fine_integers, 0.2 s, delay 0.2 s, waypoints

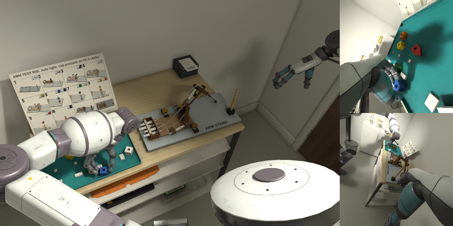R 805 -450 222, 0 1 -100, 9 100 1, 119, tips 21 -14 152, 30 130 154, 6 130 155. L 534 435 36, -46 -2 -89, 4 -100 0, 38, tips 21 -29 153, 33 -87 154, 9 -87 154. Base. Camera -36 240 1015, 66 -9 -75, -10 -99 4
80461,-44954,22217,1392,31370,104,11900,2129,-1362,15190,2990,12960,15360,578,13027,15451,53371,43496,3587,30460,650,-7368,3772,2111,-2869,15317,3322,-8657,15414,906,-8705,15445,0,0,0

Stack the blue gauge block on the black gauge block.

80413,-44979,22217,1392,31372,107,11900,2125,-1353,15192,2996,12954,15362,572,13023,15453,53445,43518,3271,30389,601,-7274,3848,2098,-2877,15317,3325,-8659,15412,903,-8693,15442,12,-20,-1
